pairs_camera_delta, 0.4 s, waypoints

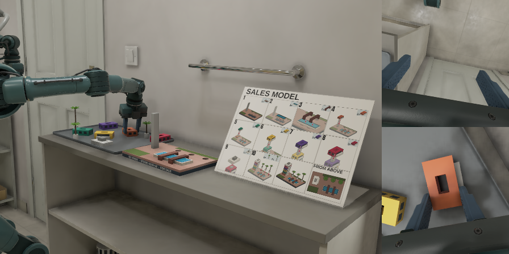R -260 13 1777, -16 87 47, 89 -8 44, 45. L -788 -165 1817, -2 98 21, -74 -15 66, 110. Base. Camera 1216, 2 -98 -21

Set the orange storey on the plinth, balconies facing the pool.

R: position x=+2 y=-24 z=-7 rotation rx=+0.0 ry=+0.5 rz=+0.1 grip=-9 | L: position x=+0 y=+0 z=+0 | base forward=+0 left=+0 turn_left=+0.0
